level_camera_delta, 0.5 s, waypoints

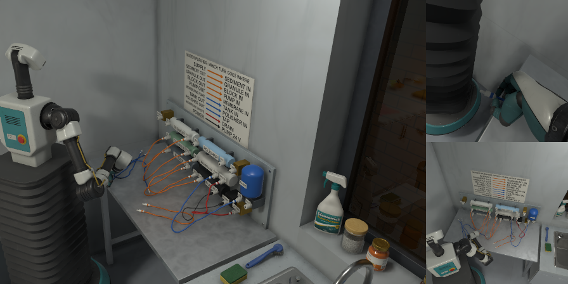R -540 1160 1769, -16 97 -20, -76 0 65, 0, tips 18 35 106, 19 53 108, 7 43 73, -10 40 65, -21 39 59. Base. Camera 1970, 2 44 90, 100 -5 0

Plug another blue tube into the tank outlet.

R501486500500499500500t500509496i501492496m500500494r500500494l501501496 B500500500
